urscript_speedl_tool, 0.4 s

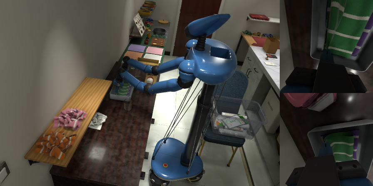R -103 1173 1946, -17 98 2, 97 18 -14, 3. L -140 1173 1688, -18 98 2, 97 18 -15, 3. Base. Camera 1247, 4 57 82, 100 -7 0

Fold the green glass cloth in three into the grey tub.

speedl(in_tool([0.001, -0.007, 0.062, -0.15, 0.02, -0.01]), a=5) # right
rq_move(242) # right
speedl(in_tool([-0.001, -0.008, 0.064, -0.15, -0.01, 0.00]), a=5) # left
rq_move(241) # left
set_base([0.000, 0.000, 0.000])
